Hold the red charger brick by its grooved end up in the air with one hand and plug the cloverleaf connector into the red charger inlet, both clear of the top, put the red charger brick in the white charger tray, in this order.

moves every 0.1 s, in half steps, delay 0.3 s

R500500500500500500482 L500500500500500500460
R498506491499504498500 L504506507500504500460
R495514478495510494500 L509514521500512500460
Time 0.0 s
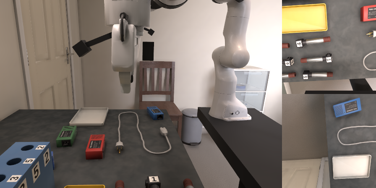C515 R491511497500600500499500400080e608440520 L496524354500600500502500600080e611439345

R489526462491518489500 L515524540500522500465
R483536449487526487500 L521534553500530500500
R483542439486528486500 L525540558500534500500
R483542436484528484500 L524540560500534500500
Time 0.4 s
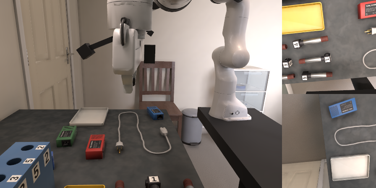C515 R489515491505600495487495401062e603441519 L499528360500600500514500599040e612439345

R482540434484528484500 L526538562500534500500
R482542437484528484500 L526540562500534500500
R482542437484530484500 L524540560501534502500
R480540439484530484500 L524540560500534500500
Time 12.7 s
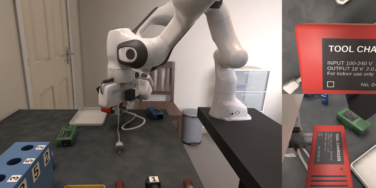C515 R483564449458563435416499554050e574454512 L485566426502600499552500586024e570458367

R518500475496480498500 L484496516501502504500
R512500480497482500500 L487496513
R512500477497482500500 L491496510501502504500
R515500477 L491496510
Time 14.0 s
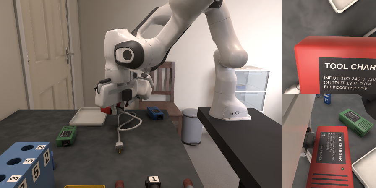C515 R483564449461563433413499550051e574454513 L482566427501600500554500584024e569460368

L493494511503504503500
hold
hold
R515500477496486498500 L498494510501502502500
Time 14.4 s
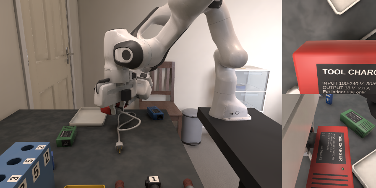C515 R483564449462563433412499548051e573454513 L482567427500600499555500583024e569460368

R513500481496490498500 L502494506501500502500
R511500485497496500500 L505496503501498502500
R508502491497502500500 L508496501500496500500
R502500496499504498500 L509496498500496500500
R498500501500508500500 L510496499500496500500
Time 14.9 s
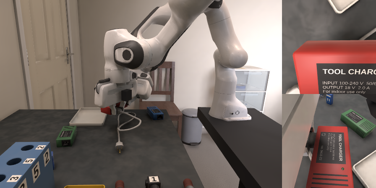C515 R483564448462563432412500548051e574454513 L482566427500600499554500584024e569459367

L507498499
R497500505
R495500504
hold
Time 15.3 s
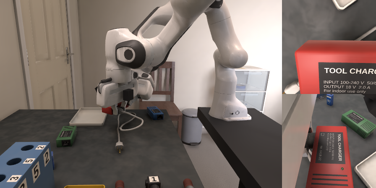C515 R484564447460562433414500551050e574454512 L484566426501600499552500586024e570459367

hold
L500500503
L498500504500500500518
L498500504
hold
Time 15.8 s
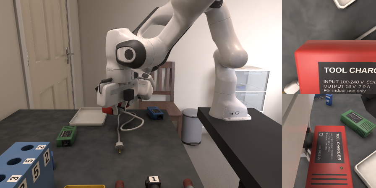C515 R484564448460562433414500551050e574454512 L484566426501600499552500585024e570459367

hold
L502496499
L505482496
L508466491
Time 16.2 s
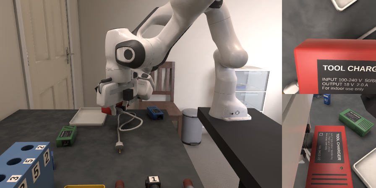C515 R484564448460563434415500552050e574454512 L483566426501600499552500585042e570459367

L511448473
R497498503 L514438452
R483498511498494501500 L512442427
R465498527498488501500 L508456413
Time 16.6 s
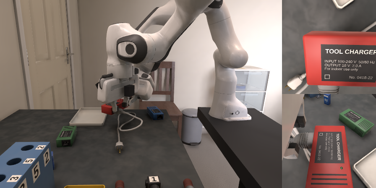C515 R483564448460563434415500552050e574454512 L485559424500600499552501585042e574455365

R441500544497484500500 L505464410
R427496553497478500500 L508466418
R421498561498476501500 L506472435
R419498562497476503500 L503482451
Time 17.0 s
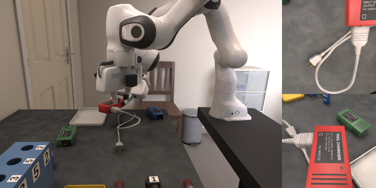C515 R476564453466563430410500544050e570456515 L487548406500600500552500585042e584447357

R419498559497476503500 L501490473
R421500561498478501500 L499496490
R424512558498478501500
R430530553497480503500
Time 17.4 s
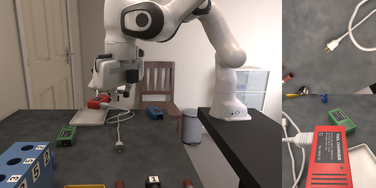C515 R458564466481562424403501525050e561464521 L488544395500600500552500585042e589445353

R454556536497488503500
R478570518
R493566501498500501500
R497552500
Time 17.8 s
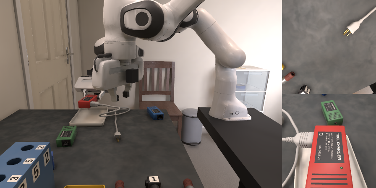C515 R444571477493562422401501510050e550479526 L488544395501600499552500585042e589445353

R500532500
R500518500
hold
hold
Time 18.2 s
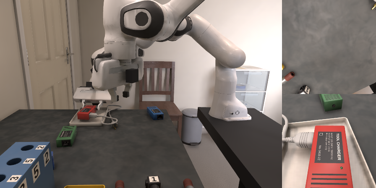C515 R443583477492562422401501510050e546486526 L488544395501600499552500585042e589445353

R500500500
hold
hold
hold
